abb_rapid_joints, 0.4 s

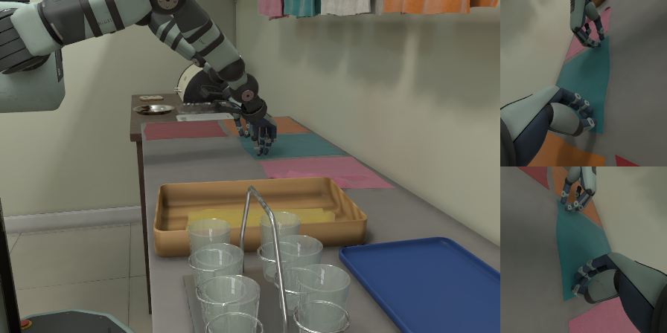R joints 114 8 23 81 0 -6 -44, 606 -68 17, 0 0 -100, 76 65 0, 7, tips 12 30 104, 20 50 105, 5 50 106, -8 34 55. L joints 110 20 27 74 -2 -20 -64, 620 137 18, 0 -1 -100, -64 77 -1, 8, tips 13 -29 105, 20 -50 106, 5 -50 105, -8 -34 56. Torso joints 675. Base. Camera 239 -1210 342, 27 92 -29, 96 -28 0
T_ROB_R: MoveAbsJ [113.6,8.2,23.4,81.4,-0.3,-5.6,-44.2], vmax, fine, tool0;
T_ROB_R: g_MoveTo 7.4;
T_ROB_R: Set_thumb [12.3,29.7,103.9];
T_ROB_R: Set_index [20.1,49.7,105.4];
T_ROB_R: Set_middle [5.1,49.7,105.5];
T_ROB_R: Set_ring [-8.3,33.7,55.2];
T_ROB_L: MoveAbsJ [109.5,20.0,26.6,73.8,-2.3,-19.8,-63.7], vmax, fine, tool0;
T_ROB_L: g_MoveTo 8.0;
T_ROB_L: Set_thumb [12.8,-29.1,104.5];
T_ROB_L: Set_index [20.2,-49.7,105.5];
T_ROB_L: Set_middle [5.4,-49.8,105.0];
T_ROB_L: Set_ring [-8.4,-34.0,55.8];
Set_torso [674.6];
Set_base [0.0,0.0,0.0];

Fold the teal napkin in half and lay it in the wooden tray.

T_ROB_R: MoveAbsJ [113.0,8.0,23.3,81.0,-0.5,-5.4,-44.3], vmax, fine, tool0;
T_ROB_R: g_MoveTo 7.5;
T_ROB_R: Set_thumb [12.4,29.5,104.0];
T_ROB_R: Set_index [19.8,50.0,105.0];
T_ROB_R: Set_middle [5.8,50.1,104.8];
T_ROB_R: Set_ring [-8.3,33.6,55.2];
T_ROB_L: MoveAbsJ [108.8,19.9,26.5,73.3,-2.5,-19.6,-63.8], vmax, fine, tool0;
T_ROB_L: g_MoveTo 8.4;
T_ROB_L: Set_index [20.2,-49.9,105.6];
T_ROB_L: Set_middle [5.4,-50.0,105.1];
T_ROB_L: Set_ring [-8.4,-34.0,55.9];
